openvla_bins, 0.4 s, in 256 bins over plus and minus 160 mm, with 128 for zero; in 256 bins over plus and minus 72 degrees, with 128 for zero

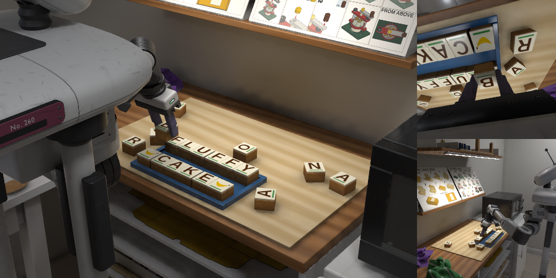R -105 -27 1547, 21 73 65, -77 -28 58, 39. Base. Camera 1624, 0 -89 -45

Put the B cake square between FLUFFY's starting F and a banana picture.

123 129 128 128 129 129 89 128 128 128
